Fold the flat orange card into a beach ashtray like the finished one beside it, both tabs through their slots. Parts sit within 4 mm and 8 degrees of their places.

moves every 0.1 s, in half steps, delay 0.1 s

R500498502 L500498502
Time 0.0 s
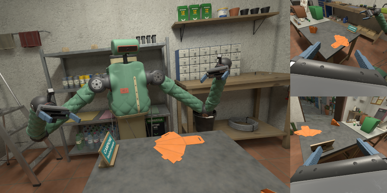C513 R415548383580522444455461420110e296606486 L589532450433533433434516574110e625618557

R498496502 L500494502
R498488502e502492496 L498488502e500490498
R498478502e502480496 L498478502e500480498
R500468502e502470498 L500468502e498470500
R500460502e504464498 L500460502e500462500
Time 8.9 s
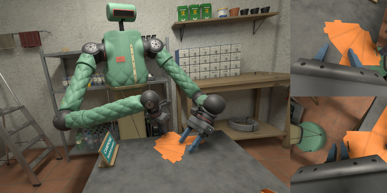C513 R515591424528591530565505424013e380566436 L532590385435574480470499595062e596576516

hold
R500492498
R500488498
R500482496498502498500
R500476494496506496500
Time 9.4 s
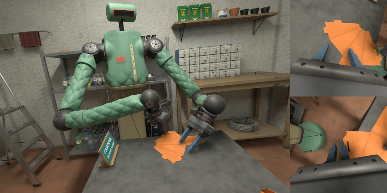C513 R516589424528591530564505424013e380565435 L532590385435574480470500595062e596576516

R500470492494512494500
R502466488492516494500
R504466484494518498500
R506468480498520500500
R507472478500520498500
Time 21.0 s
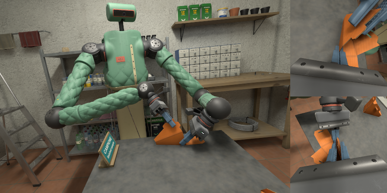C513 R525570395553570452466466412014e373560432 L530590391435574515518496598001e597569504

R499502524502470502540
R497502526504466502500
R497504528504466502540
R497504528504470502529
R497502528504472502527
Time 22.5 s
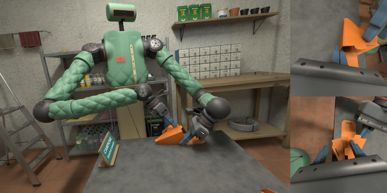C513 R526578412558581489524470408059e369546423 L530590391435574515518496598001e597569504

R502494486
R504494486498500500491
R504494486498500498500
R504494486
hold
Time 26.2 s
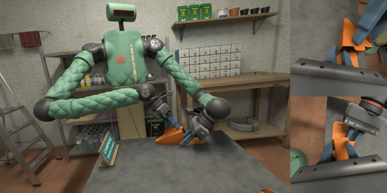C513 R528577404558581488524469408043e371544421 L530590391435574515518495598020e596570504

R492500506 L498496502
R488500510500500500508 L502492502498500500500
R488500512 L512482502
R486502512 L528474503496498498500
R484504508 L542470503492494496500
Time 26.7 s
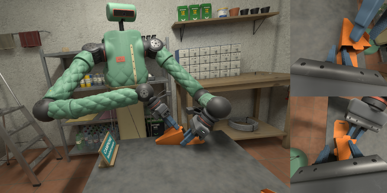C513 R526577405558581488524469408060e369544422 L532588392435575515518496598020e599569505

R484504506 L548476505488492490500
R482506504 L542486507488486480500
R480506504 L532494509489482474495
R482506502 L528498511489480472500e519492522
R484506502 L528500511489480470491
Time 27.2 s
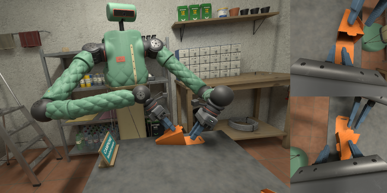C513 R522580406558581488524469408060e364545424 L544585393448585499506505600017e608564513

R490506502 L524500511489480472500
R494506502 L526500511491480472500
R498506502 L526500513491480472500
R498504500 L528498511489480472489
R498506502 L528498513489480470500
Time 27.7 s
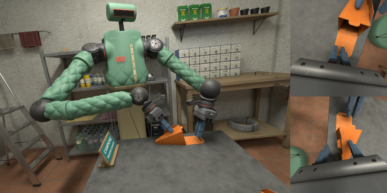C513 R520581406558581488524469408060e363545425 L551585396474595482489515598001e614561519

L528498513491480472500
L526498511491480472500
L526504511491482472500e500504502
L526512507491482472500e494508502
R498506502 L520516502491484476500
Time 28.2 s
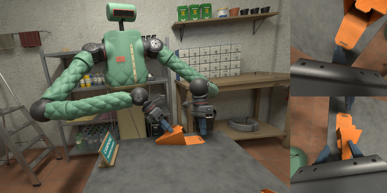C513 R520582406558580487524468408061e363546425 L559586398502596472478528593000e616560522

L508506500494490486500
hold
hold
hold
L498506502500502500500
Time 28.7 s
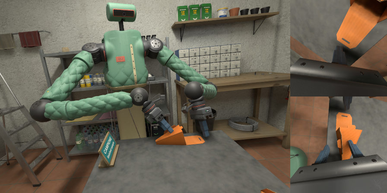C513 R520582406558580487524468408061e363546425 L561588398515594469474534590000e616561523

L498512502
L496512500
L494508500
L494504500
L492500500
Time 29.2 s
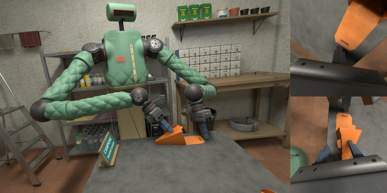C513 R520582406558580487524468408061e363546425 L561591398515594468475534590000e615561523

hold
L492500500
L494498502
R498506502 L494496502
L496494502
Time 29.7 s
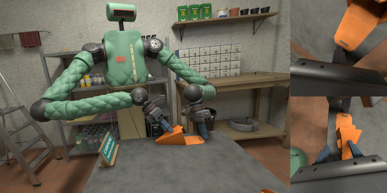C513 R520582406558580487524468408061e363546425 L560591398515594468475534590000e615561523

L496488500
L494478500498500508500
L492468502496500516500
R498506502 L488460502491500526500
L486458502491502528500
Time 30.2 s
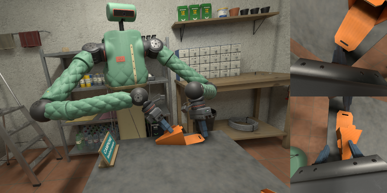C513 R520582406558580487524468408061e363546425 L560588398510594467473534590000e616561524

L500480502498502510500
L516508502504500490500e496502490
L516534500507498476500
L506546500507500472500
L494528500504500482500
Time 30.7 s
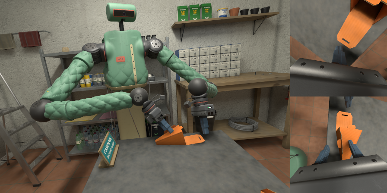C513 R520582406558580487524468409060e363546425 L561588398509594467473534590000e616561524

L488504502
L490484502498500506500
L492470502496500514500
L486458502493500524500
L480454502491500530500
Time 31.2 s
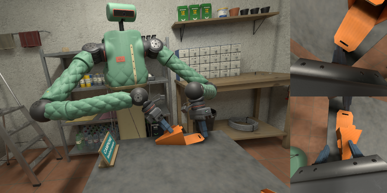C513 R520582406558580487524468408061e363546425 L559587398507594466472534590000e616561525

L476456501489500534500e494514520
L470460501489500532500e488520518
L460462501493500522500
L452464499498500512500
L444470499
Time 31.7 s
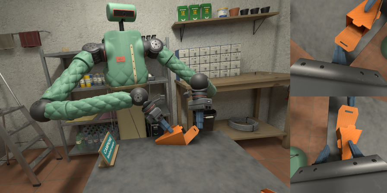C513 R520582406558580487524468408061e363546425 L551576398483590459464533587000e614564527

L442476499
L448484501498500500500
L458490501
L470496501
L476498499e480512484
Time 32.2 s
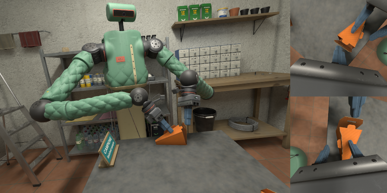C513 R520582406558580487524468408061e363546425 L538572398482589459463533587000e609567521

L482500500e482512488
L484500502
hold
hold
hold
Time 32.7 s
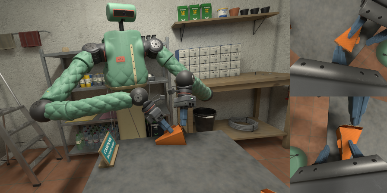C513 R520582406558580487524468408061e363546425 L535572398482589458463533587000e607568520

R494488502 L516488502500500500518
R488470502502498500516 L536476503500500500540
R484456502 L538462503500500500540
R480450504502500500534 L530454505500502500540
R472444501 L522452503500502500540
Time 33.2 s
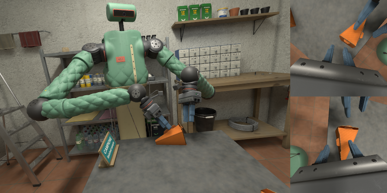C513 R518575406558580488525469408070e361543424 L541567398482589459463533587040e611565521

R464442501500500500525 L522452501500500500540e506486486
R464446501 L520454502500498500531
R468450501500500500504 L520454502500500500522
R474462501 L518456502
R482472502 L516462502
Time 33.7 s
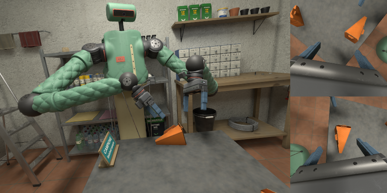C513 R509561406558581488525469408110e353535422 L548553398482589459463533587110e616558519

R490484500 L506480502
L500492500
R498498502
hold
hold
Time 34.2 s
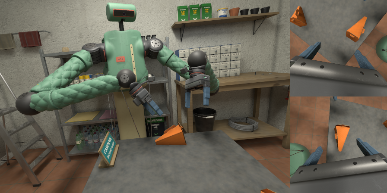C513 R508559406558581488525469408110e352534422 L549551398482589459464533587110e617557518

hold
hold
hold
hold
hold
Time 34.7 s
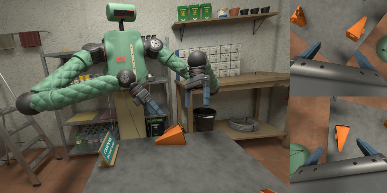C513 R508559406558581488525469408110e352534422 L549551398482589459464533587110e617557518

hold
hold
hold
hold
hold
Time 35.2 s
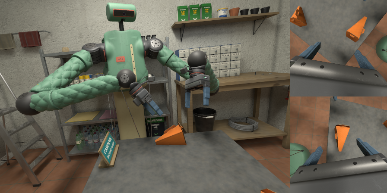C513 R508559406558581488525469408110e352534422 L549551398482589459464533587110e617557518

done
